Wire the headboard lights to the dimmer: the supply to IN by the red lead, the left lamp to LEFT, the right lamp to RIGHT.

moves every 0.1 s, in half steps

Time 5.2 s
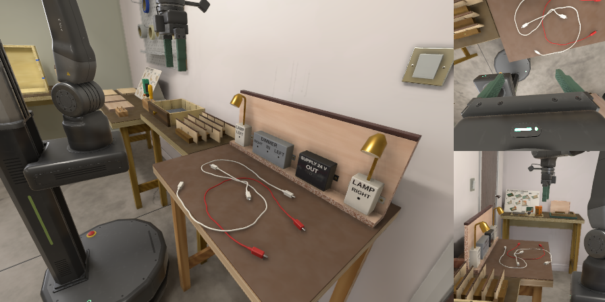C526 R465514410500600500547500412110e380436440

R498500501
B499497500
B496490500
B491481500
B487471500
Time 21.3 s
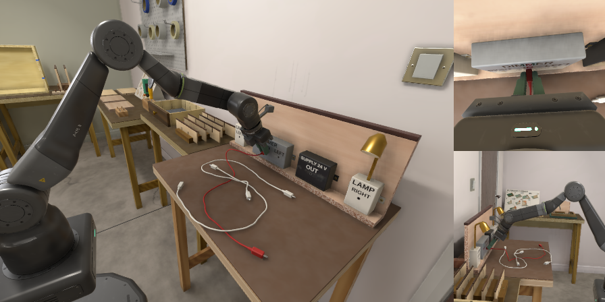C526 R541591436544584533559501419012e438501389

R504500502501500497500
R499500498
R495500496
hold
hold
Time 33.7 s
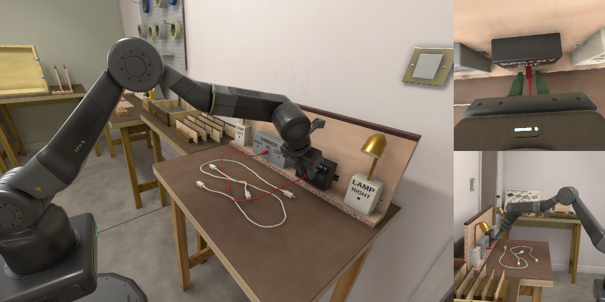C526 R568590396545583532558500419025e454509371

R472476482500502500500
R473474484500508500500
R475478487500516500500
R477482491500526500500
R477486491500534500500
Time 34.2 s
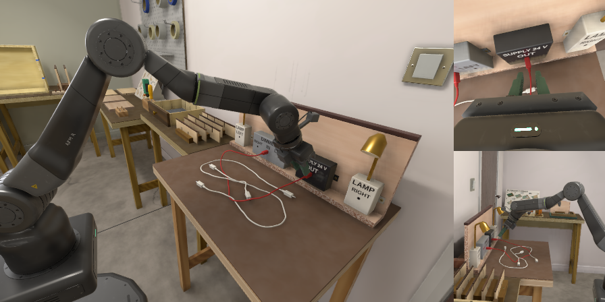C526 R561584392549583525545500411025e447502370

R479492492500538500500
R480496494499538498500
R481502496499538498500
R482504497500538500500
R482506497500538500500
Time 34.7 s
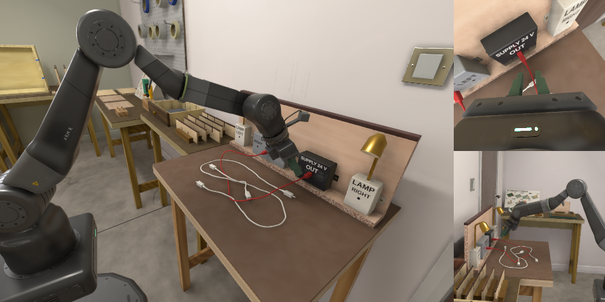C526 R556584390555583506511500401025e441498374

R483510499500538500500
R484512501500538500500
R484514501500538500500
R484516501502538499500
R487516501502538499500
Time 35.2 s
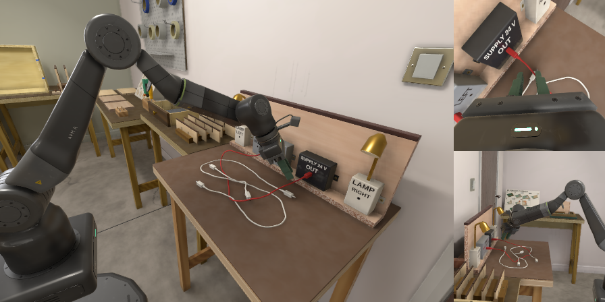C526 R552588391554583486475500403025e440499379

R488516503500538500500
R489516502500538500500
R489514502499538498500
R489514502499538498500
R492514503500538500500
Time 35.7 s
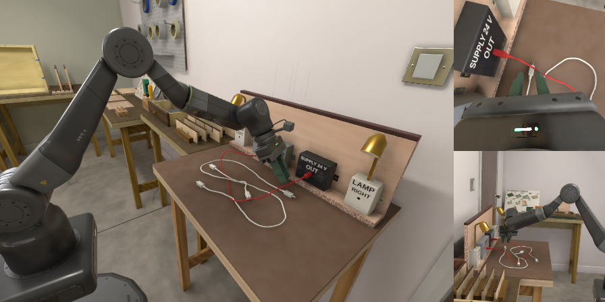C526 R550593391546583468442500418025e444504385

R494510502500536500500
R494508502500530500500
R494506502502520499500
R496504500500510500500
hold
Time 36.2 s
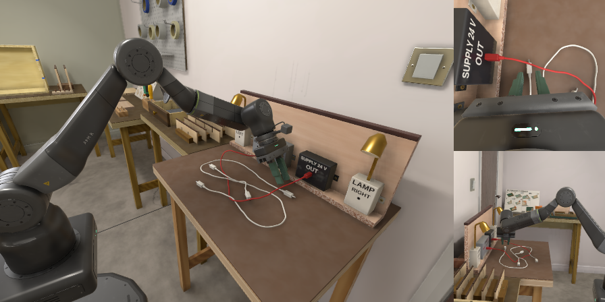C526 R549595392538583459427500432025e447509389

hold
hold
R499504498499502498497
R500514500
R498526501499502498500
R498532501499502498500
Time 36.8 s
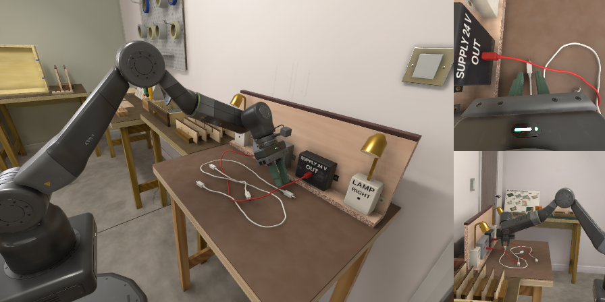C526 R549598392538582458426500433025e449510390

R501528497
R505522492
R510512486
R514504481
R514498481
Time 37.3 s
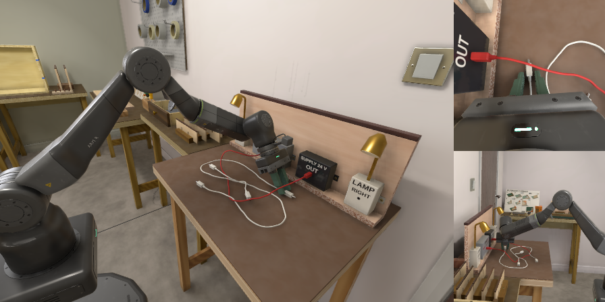C526 R551604390538582457426500433022e452513389

R512496485
hold
hold
R497500499500500500478
hold
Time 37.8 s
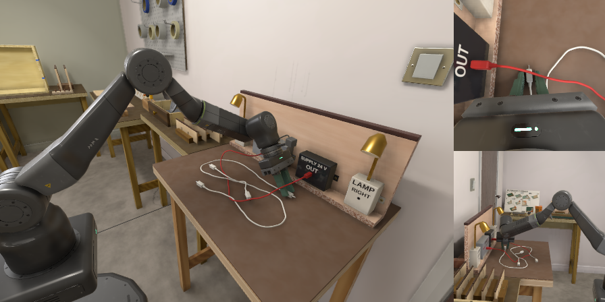C526 R553604388538582458426500433022e453514389

hold
hold
hold
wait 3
R494496506
R489494512
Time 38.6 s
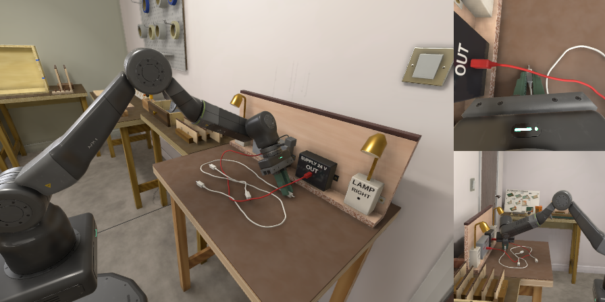C526 R552603389538582458426500433012e452514389

R482494516
R480492520
R480488520
R481484519
R484476515
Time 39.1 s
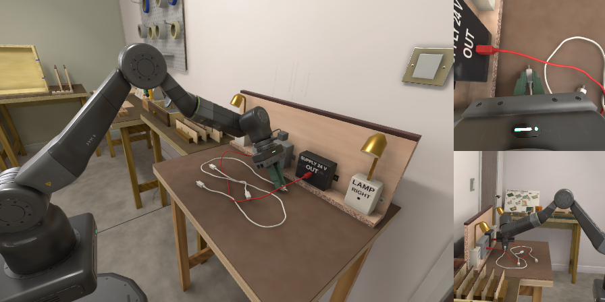C526 R548601394539582458426500433012e449511391

R489466509
R493460507500492500500
R492460510500482500500
R491462513499472498500
R492462517500466500500
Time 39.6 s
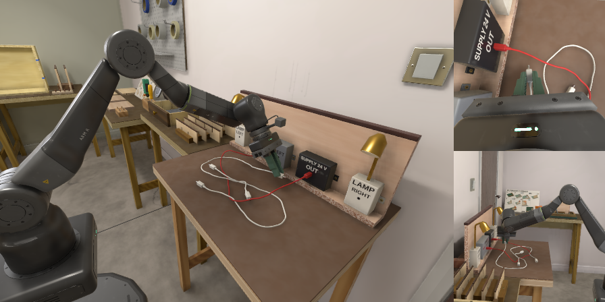C526 R546591397545582464438500422012e443505389

R491464520500462500500
R491466520502462499500
R492470521502462499500
R495474525500462500500
R496478527500462500500
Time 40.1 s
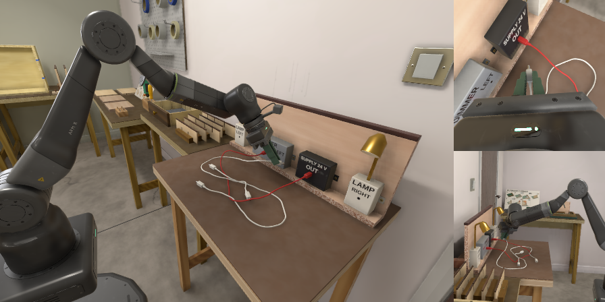C526 R544583403555582482470500405012e435497385

R496482527500462500500
R496488527500462500500
R494496528500464500500
R494502528500464500500
R497508528500462500500
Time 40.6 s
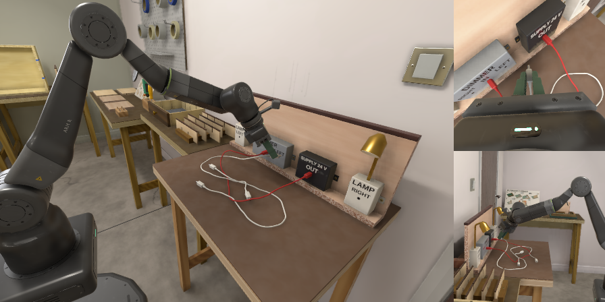C526 R543582411558582503505500400012e431494382

R497516525500462500500
R496520524500462500500
R496520524500462500500
R497520521500462500500
R496522519501462502500
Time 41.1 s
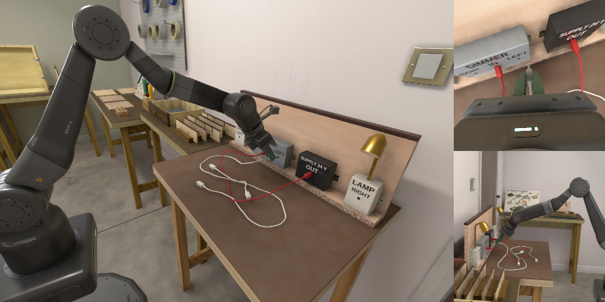C526 R543587418553582523540500408012e433495382

R496520517501462502500
R499516513500468500500
R498514508500476500500
R496506505
R496500500500496500500
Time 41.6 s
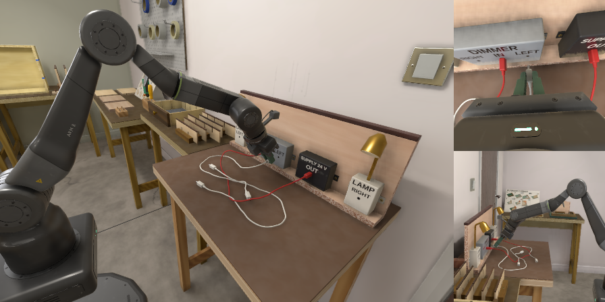C526 R543591421546582534558501419012e437497381

hold
R499498498
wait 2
R505498504499500498500
R513498509
R515498512
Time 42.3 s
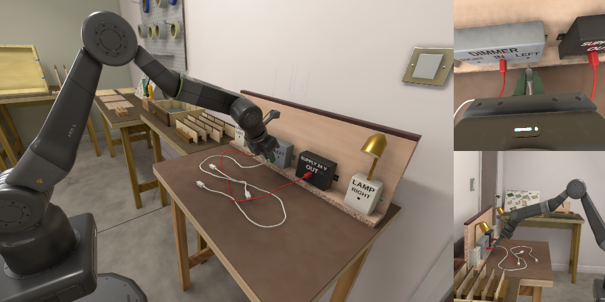C526 R544591421547582534559500419012e438498381

R515498512
R514498510
R513498509
R510498508
R512498511
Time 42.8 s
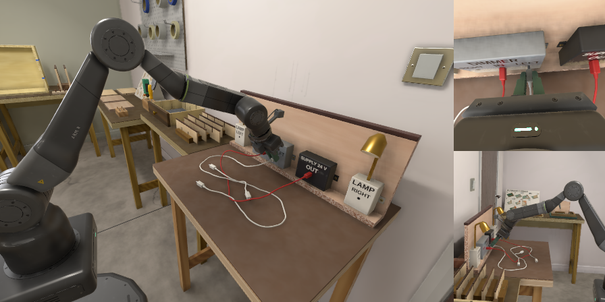C526 R547591424546582533559500419012e440501383

R515498512502502496500
R516500511
hold
hold
hold
R521500515503500493500
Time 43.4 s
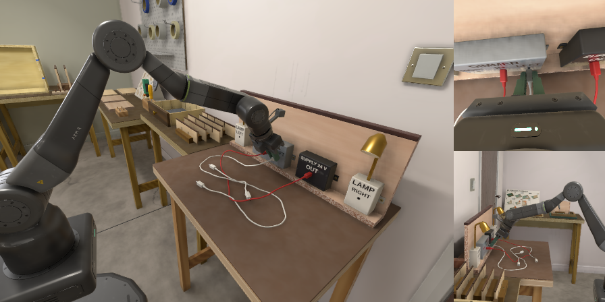C526 R548591424546582533558500419012e441501383

R526500519505500492500
R530500521
R526500519
hold
hold
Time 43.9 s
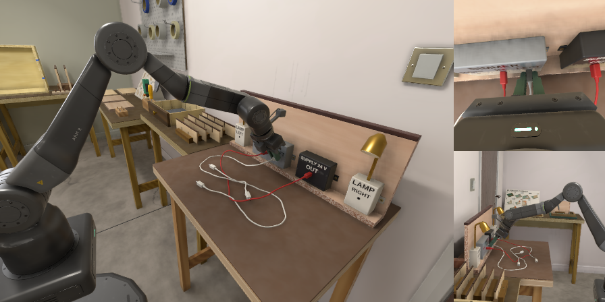C526 R549591425546582533559500419012e442502384

R515500509503500493500
R504500502502500496500
R499498498
R496498498501500497500
R496498498
hold
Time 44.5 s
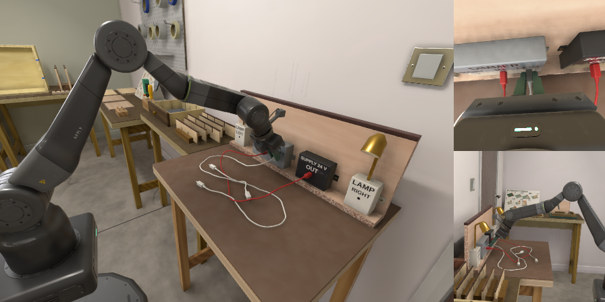C526 R549591425547582534559500419012e441501383

hold
R499498498500500500513
R500498500
R495492496
R487486491
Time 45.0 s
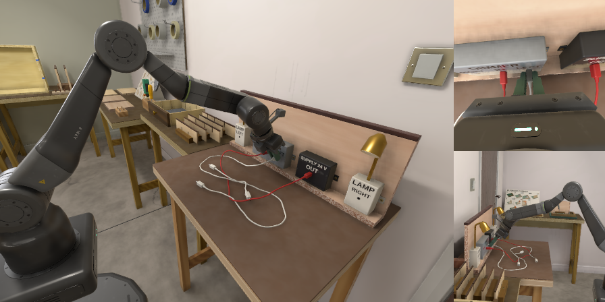C526 R549591425547582534559500419012e441501383

R476476482
R464464473500502500500
R457454466500506500500
R457450466502514499500
R473480477500526500500
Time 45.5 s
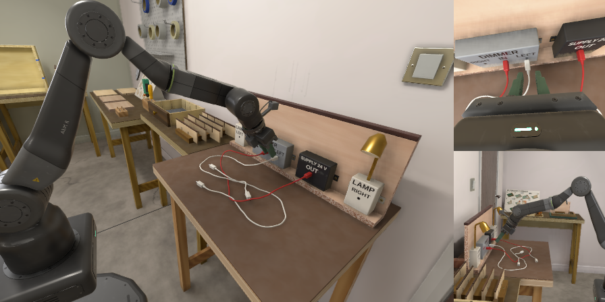C526 R541583418550581530552500414025e433494379

R480488480498534501500
R478486476498536501500
R477484472500538500500
R477488472500538500500
R479490471500538500500
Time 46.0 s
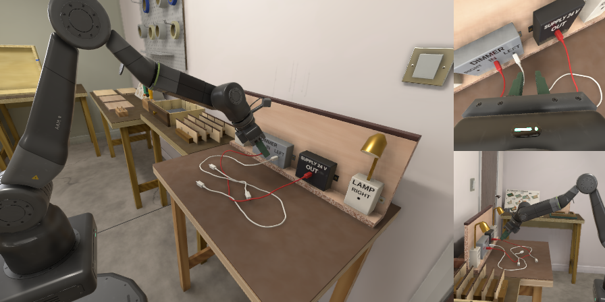C526 R535580412556582511519500402025e425490379

R481494470500538500500
R479496471500538500500
R478498469500538500500
R480500468501538502500
R482502469501538502500
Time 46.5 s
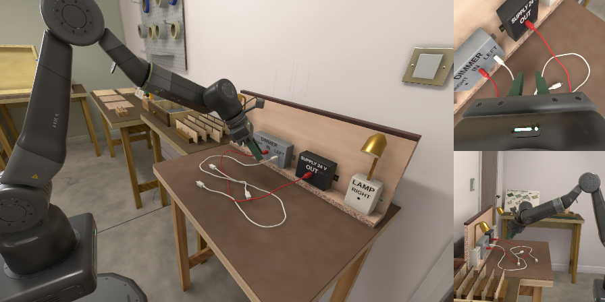C526 R530580404556582491483500401025e422489379

R482506469500538500500
R483508470500538500500
R483508470500538500500
R484510472500538500500
R484512472500538500500
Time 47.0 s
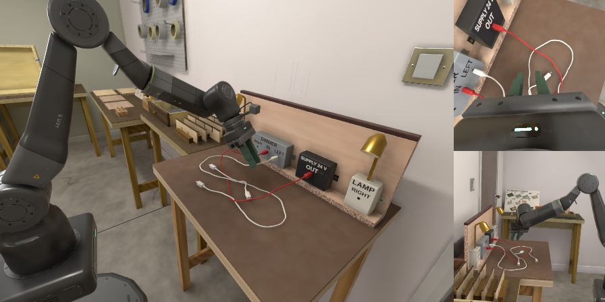C526 R526583396549582471449500414025e423490381

R486514474500538500500
R486516474501538502500
R487518475501538502500
R488520477500538500500
R490520480500538500500
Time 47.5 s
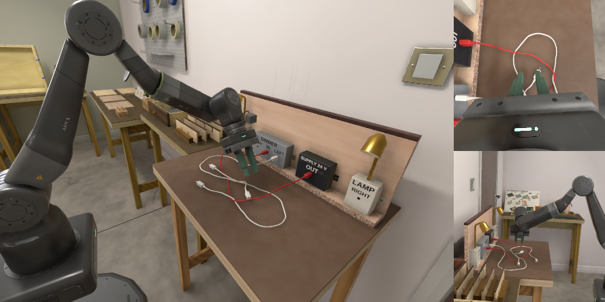C526 R522588389535583456422500437025e428493384

R491520482500538500500
R492518484500536500500
R491518487500536500500
R492516488502538499500
R494516490502536499500
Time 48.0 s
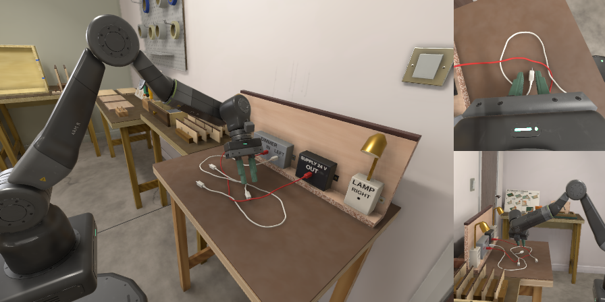C526 R521593385518583447405501469025e435499387

R495512492501528502500
R496508493501518502500
R498504497500510500500
hold
R499498498
